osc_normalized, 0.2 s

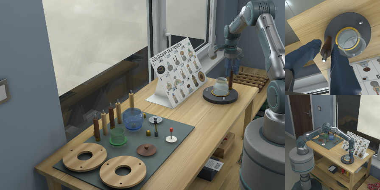R 462 -521 123, 0 -1 -100, 59 81 0, 31. Base. Camera -190 1222 946, 52 -72 -46, -82 -57 -4

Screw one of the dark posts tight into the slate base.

[-0.032, 0.014, -0.002, -0.007, 0.004, 0.664, 0.32, 0.000, 0.000, 0.000]
